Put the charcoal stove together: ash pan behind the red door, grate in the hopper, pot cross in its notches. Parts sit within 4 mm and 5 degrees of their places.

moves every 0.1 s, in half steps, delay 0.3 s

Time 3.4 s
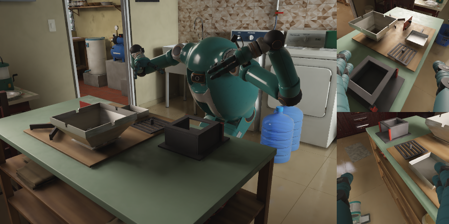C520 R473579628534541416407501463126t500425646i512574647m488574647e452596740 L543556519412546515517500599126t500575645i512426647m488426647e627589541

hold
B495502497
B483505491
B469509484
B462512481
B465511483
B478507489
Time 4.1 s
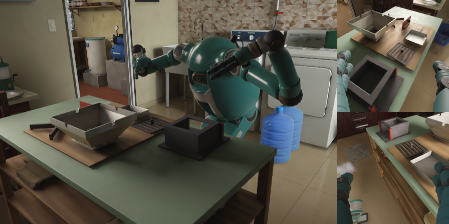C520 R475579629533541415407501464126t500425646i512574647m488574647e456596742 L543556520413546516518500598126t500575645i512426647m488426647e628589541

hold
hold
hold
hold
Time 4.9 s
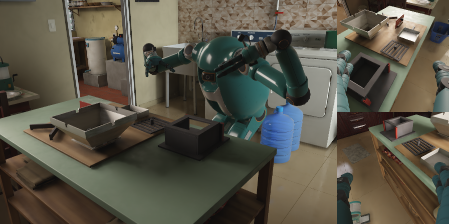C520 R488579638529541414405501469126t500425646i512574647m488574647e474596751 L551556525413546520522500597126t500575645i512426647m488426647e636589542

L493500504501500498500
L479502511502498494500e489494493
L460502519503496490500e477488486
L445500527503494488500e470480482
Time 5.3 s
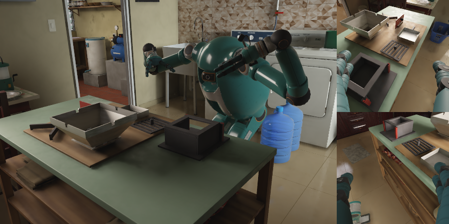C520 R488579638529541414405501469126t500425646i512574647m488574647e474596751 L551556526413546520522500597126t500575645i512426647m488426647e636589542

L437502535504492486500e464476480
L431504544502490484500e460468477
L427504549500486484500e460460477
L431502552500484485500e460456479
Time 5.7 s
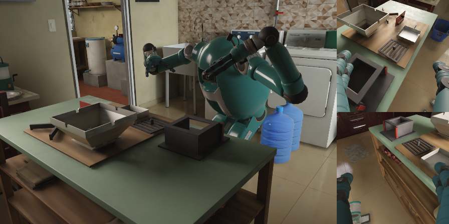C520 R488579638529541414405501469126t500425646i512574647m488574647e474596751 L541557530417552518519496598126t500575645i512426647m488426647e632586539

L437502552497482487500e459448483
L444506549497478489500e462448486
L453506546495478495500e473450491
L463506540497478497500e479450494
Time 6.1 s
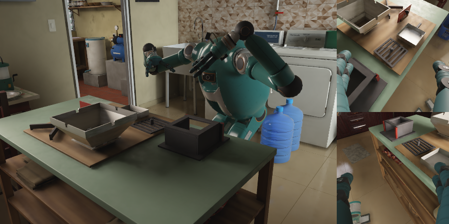C520 R488579638529541414405501469126t500425646i512574647m488574647e474596751 L526558541422562510508494600126t500575645i512426647m488426647e623577534

L471504534496478499500e482450497
L476506527498480501500e486460498
L484504521497484503500e492470500
L490504516497486503500
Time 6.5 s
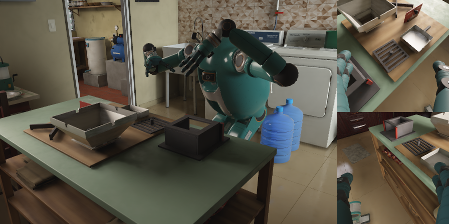C520 R488579638529541414405501469126t500425646i512574647m488574647e474596751 L516559550426567494490498599126t500575645i512426647m488426647e616565532

L493502511499490504500
L497500505499494502500
hold
hold
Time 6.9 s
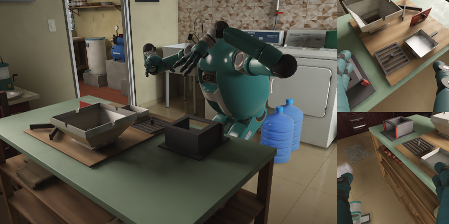C520 R488579638529541414405501469126t500425646i512574647m488574647e474596751 L512560554426565484479500598126t500575645i512426647m488426647e614556532

Rt500504500i500496500m500496500 L482508512502496501500t500496500i500504500m500504500e474498495
Rt500512500i500488500m500488500 L463518523502492499500t500488500i500512500m500512500e439504488
L446524533503490497500t500488500i500512500m500512500e392526486
Rt500510499i500490499m500490499 L431530542503486495500t500490500i500511500m500511500e366532492
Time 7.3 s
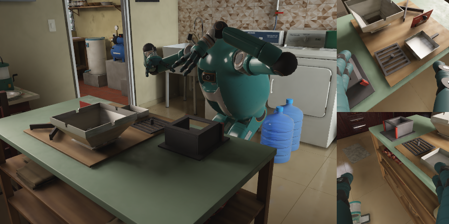C520 R488579638529541414405501469126t500425646i512574647m488574647e474596751 L512560554426565481476500597126t500575645i512426647m488426647e614554533

Rt500507499i500489499m500489499 L421536550503484495500t500493500i500504500m500504500e351528509
Rt500506500i500489500m500489500 L418536553503482495500t500497500i500500499m500500499e353526524
Rt500506500i500488500m500488500 L417540555503482495500t500498502i500506501m500506501e360526538
Rt500506500i500487500m500487500 L416538554503480495500t500503500i500502500m500502500e374516546
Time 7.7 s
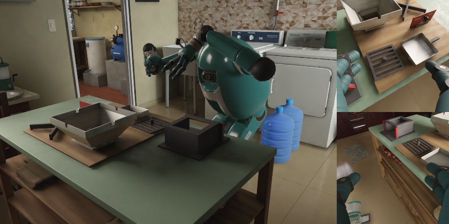C520 R488579638529541414405501469104t500439646i512559647m488559647e474596751 L498567562430567476467499594104t500561646i512440647m488440647e593558530

Rt500508500i500488500m500488500 L416542554506480493500t500498500i500504501m500504501e389500554
Rt500508500i500488500m500488500 L416540552506480493500t500482500i500513501m500513501e405484556
Rt500509500i500495500m500495500 L417542551506480493500t500498500i500501500m500501500e412488562
Rt500509500i500495500m500495500 L417544551506480493500t500489500i500508500m500508500e419490566
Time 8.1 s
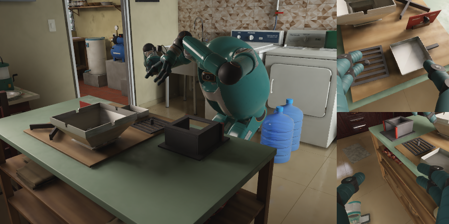C520 R488579638529541414405501469081t500446645i512544646m488544646e474596751 L480576574438572468453498588099t500560647i512443647m488443647e562563538

Rt500509500i500497500m500497500 L417546549503480495500t500508499i500493499m500493499e426488570
Rt500505500i500499500m500499500 L418544547503482495500t500507498
Rt500507499i500493499m500493499 L417548549506482493500
Rt500502500i500499500m500499500 L418550547505482495500
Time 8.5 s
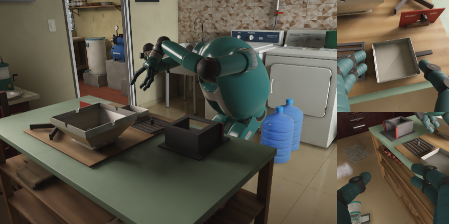C520 R488579638529541414405501469062t500457646i512536647m488536647e474596751 L461586585448576462439498579082t500550647i512450648m488450648e541560552

Rt500507499i500495499m500495499 L423550540505484495500t500501500
Rt500502500i500502500m500502500 L434550532505486497500
L453544521505492497500
L471536509502496499500
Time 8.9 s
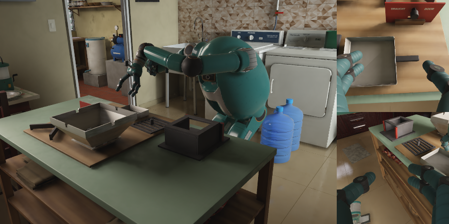C520 R488579638529541414405501469052t500463645i512532646m488532646e474596751 L446595594457580458429499571097t500558645i512444647m488444647e526561571

L485520500502498501500
hold
hold
L502518494t500496500i500502500m500502500
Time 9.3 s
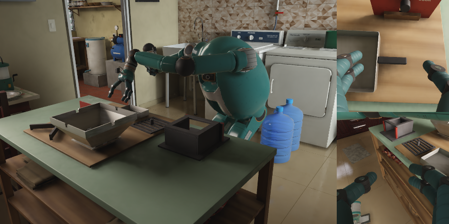C520 R488579638529541414405501469051t500465645i512534646m488534646e474596751 L435605600463582456424500565098t500558646i512443647m488443647e520564585

L501536490t500494500i500504500m500504500
L499542489
L496536493i500504500m500504500
L495530495i500504500m500504500
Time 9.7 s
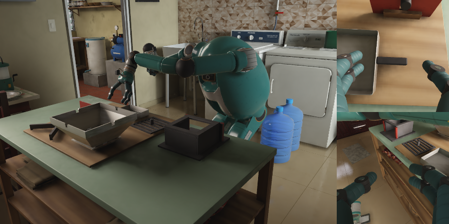C520 R488579638529541414405501469052t500465645i512534646m488534646e474596751 L435607599462582456424499565097t500558646i512444647m488444647e520565585

L495522495t500499500i500504500m500504500
L497512497t500498500i500504500m500504500
Lt500497500i500504500m500504500
Lt500496500i500505500m500505500
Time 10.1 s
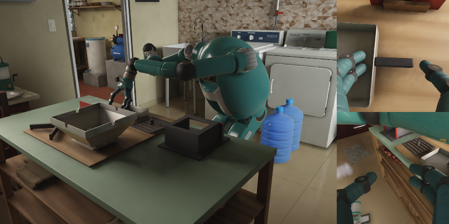C520 R488579638529541414405501469052t500465645i512534646m488534646e474596751 L434616597462582456424499565086t500553646i512449647m488449647e520569584

Li500505500
Lt500497500i500505500m500505500
Lt500497500i500505500m500505500
Lt500497500i500505500m500505500
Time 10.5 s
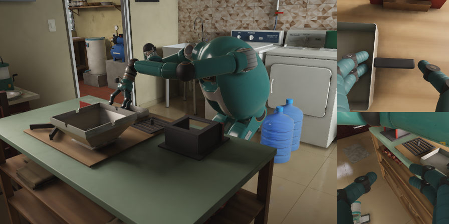C520 R488579638529541414405501469052t500465645i512534646m488534646e474596751 L434616597462582456424500565079t500549646i512454647m488452647e520570585

Lt500497500i500505500m500505500
Lt500497500i500505500m500505500
Lt500495500i500499500m500505500
Lt500495500i500499500m500505500
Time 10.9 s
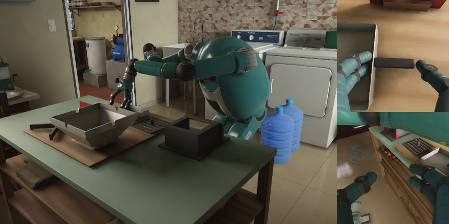C520 R488579638529541414405501469052t500465645i512534646m488534646e474596751 L434616597463582456424500565072t500546645i512459647m488455646e520570585

Lt500501500m500505500
Lt500501500m500505500
Lt500494499i500504499m500504500
Lt500480497i500514498m500514499
Lt500468493i500524496m500524496
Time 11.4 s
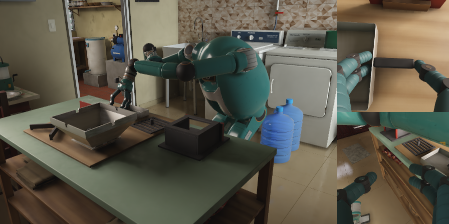C520 R488579638529541414405501469052t500465645i512534646m488534646e474596751 L434616597463582456424500565068t500544646i512459647m488459646e520570585

Lt500465490i500527494m500528494
Lt500464490i500528494m500529494
L500498500
L500482500i500528494
L501462498
L501440498
L502424501
L501412502
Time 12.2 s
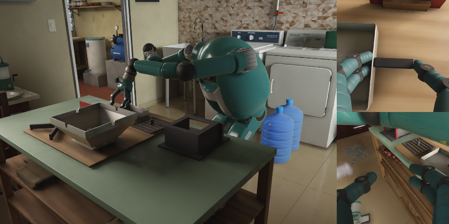C520 R488579638529541414405501469052t500465645i512534646m488534646e474596751 L434615597463582457424500565062t500540645i512461646m488461646e520569585

L502410501
L502418499499498498500
L502430499
L500448500
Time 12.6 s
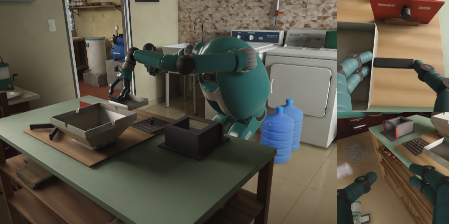C520 R488579638529541414405501469052t500465645i512534646m488534646e474596751 L434602597462582457424499565062t500540645i512461646m488461646e520560584

L500464500
L500482500
L500494500
hold
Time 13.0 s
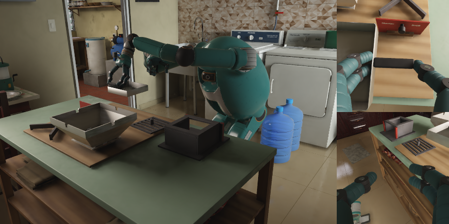C520 R488579638529541414405501469052t500465645i512534646m488534646e474596751 L434584597463582457423499564062t500540645i512461646m488461646e520551587

hold
B500500501
B500502509
B499506525
B498511541
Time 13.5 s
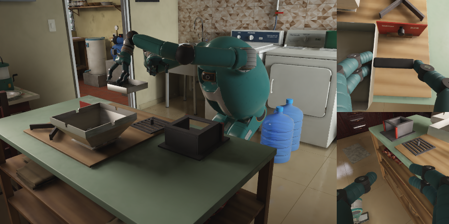C520 R488579638529541414405501469052t500465645i512534646m488534646e474596751 L434582597463582457423499564062t500540645i512461646m488461646e520550588

B497514554
B497516563
B497516565
B497515563
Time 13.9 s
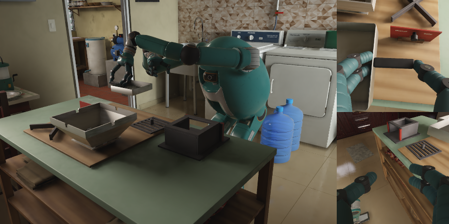C520 R492579629535541416408501462052t500465645i512534646m488534646e471596741 L441582584466582454419500559062t500540645i512461646m488461646e527550581

B497513555
B497511544
B498507528
B499503511
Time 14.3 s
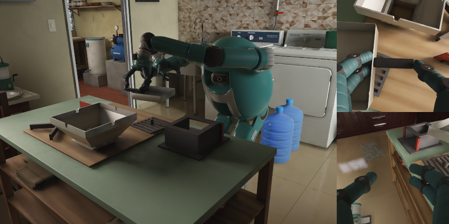C520 R508579606551541424417501445052t500465645i512534646m488534646e464596712 L466582552475582448409499542062t500540645i512461646m488461646e551550566

hold
hold
hold
hold
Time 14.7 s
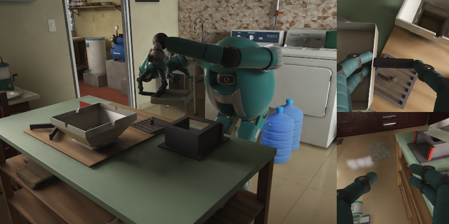C520 R517579596557542429422501437052t500465645i512534646m488534646e464596697 L481582538480582446406499533062t500540645i512461646m488461646e564550560

L521498507501504498500
L543496517501510498500
L569494522498518499500
L584494528498526499500
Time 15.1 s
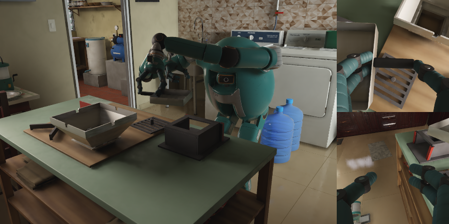C520 R516579597557541429422501437052t500465645i512534646m488534646e464596698 L480582539480582446406499534062t500540645i512461646m488461646e564550561

L586496529501532498500e584496433
L582498526501534496500e583490443
L576498524499534496500e581494453
L569498522499536496500
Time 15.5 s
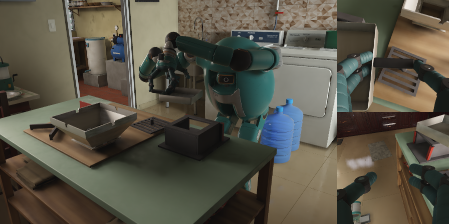C520 R516579597557541429422501437052t500465645i512534646m488534646e464596698 L493581544473581448411499546062t500540645i512461646m488461646e576552547

L563500521501536496500
L561504518501536496500
L560498516499536498500
L558500515499534498500
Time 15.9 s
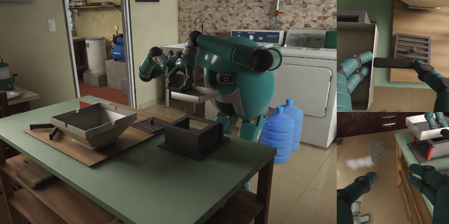C520 R516579597557541429422500437052t500465645i512534646m488534646e464596698 L510580549460581457426500568062t500540645i512461646m488461646e594551537

L556502515499534498500
L554504514499536498500e570522485
L552504514501536498500e571520490
L553504512501534498500
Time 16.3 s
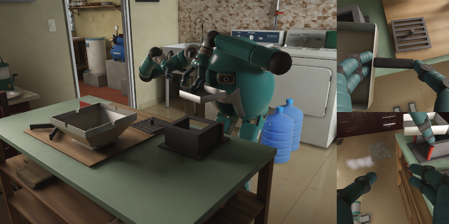C520 R516579597557541429422501437052t500465645i512534646m488534646e464596698 L521580553452581467445501583062t500540645i512461646m488461646e610553531

L553502512498534499500
L553508512498536499500
L553510510499536498500
L555510510499534498500
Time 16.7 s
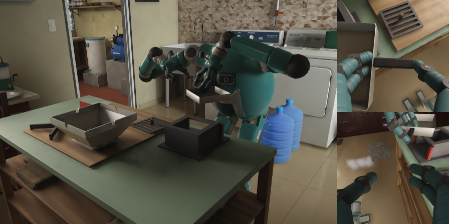C520 R516579597557541429422501437052t500465645i512534646m488534646e464596698 L534581557445582483472501596062t500540645i512461646m488461646e627556529

L555512510499534498500
L554514508498536499500
L554518506498536499500
L557524504498536499500
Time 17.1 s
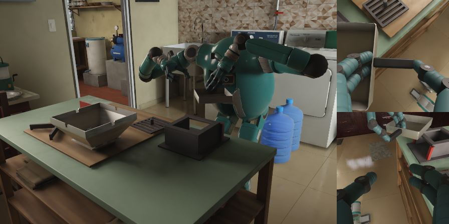C520 R516579597557541429422501437052t500465645i512534646m488534646e464596698 L545583559442582496496501600062t500540645i512461646m488461646e645556531

L556532500498536499500
L553540495498536499500
L545554487498536499500
L532568479498534499500
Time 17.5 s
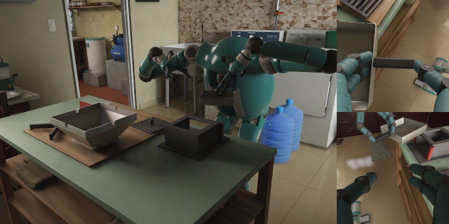C520 R516579597557541429422501437052t500465645i512534646m488534646e464596698 L559587562444582514526502597062t500540645i512461646m488461646e663553538

L512574470498530499500
L495572466498526499500
L485556469498518499500e473550476
L487534478498510499500e479530484
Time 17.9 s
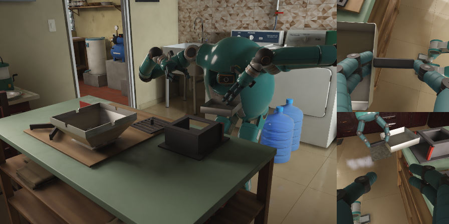C520 R517579597557541429422501437052t500465645i512534646m488534646e464596698 L568599560449582528550502586062t500540645i512461646m488461646e673549544

L492514490e493516494
hold
L498498499498500501500
hold
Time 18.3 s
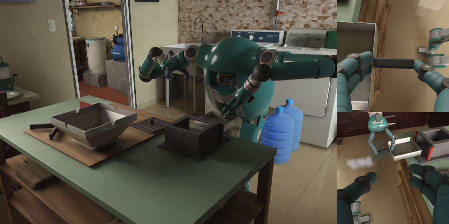C520 R516579597557541429422501437052t500465645i512534646m488534646e464596698 L567612553454582535562502578062t500540645i512461646m488461646e668560539

hold
L490502491502500501500
L478506482504500501500
L473506476
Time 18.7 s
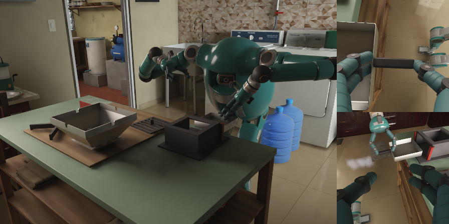C520 R517579597557541429422501437052t500465645i512534646m488534646e464596698 L566612553454582534563502578062t500540645i512461646m488461646e667561539

L474504473502500501500
L475500471500500500500
L473500468
L470500463
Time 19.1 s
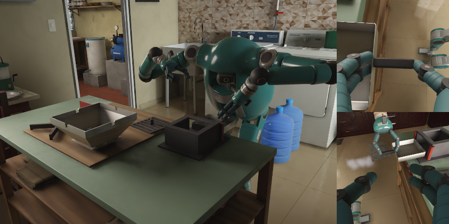C520 R516579597557541429422501437052t500465645i512534646m488534646e464596698 L562613550454581536563500578062t500540645i512461646m488461646e663566537

L467500458
L466498458
L465498460
L470500465
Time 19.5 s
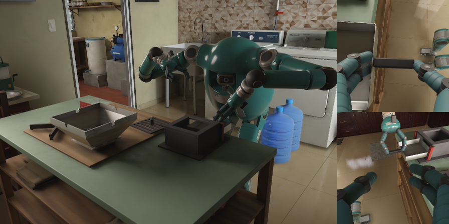C520 R517579597557541429422501437052t500465645i512534646m488534646e464596698 L556614542455581537563499578062t500540645i512461646m488461646e656571534

L477502471
L483504477
L486504482
L492502490
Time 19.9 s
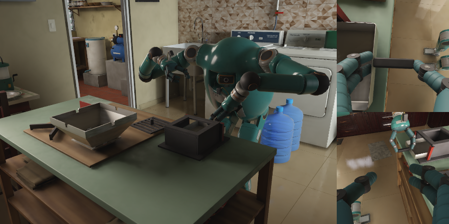C520 R516579597557541429422501437052t500465645i512534646m488534646e464596698 L550614535455581537563499578062t500540645i512461646m488461646e647575532

hold
L500498500
hold
hold
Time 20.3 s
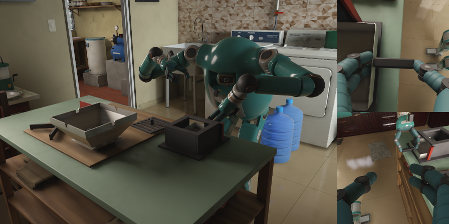C520 R516579597557541429422501437052t500465645i512534646m488534646e464596698 L546615530455581537563500578062t500540645i512461646m488461646e643576531

hold
L502504499500500500500t500481497i500515498m500515498
L502506499t500501500i500501500m500501500
L501504498t500501500i500499500m500499500
Lt500502500i500497500m500497500
L500500500495500505500t500502500i500496500m500496500
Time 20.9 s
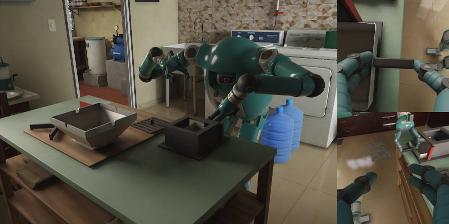C520 R516579597557541429422501437052t500465645i512534646m488534646e464596698 L546615530455581537563499578063t500541645i512461646m488461647e643576531

L501496502489500510500t500505500i500494500m500494500
L501492502484500514500i500496500e531486506
L502490501479500517500t500503500m500497500
L502490501477500519500m500499500
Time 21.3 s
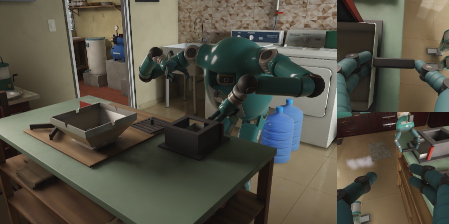C520 R516579597557541429422501437052t500465645i512534646m488534646e464596698 L546616529454581536563501578069t500544645i512458647m488458647e644576531

L501490502476500521500
L502488501476500523500
L500488500474500522500
L498488499474500522500
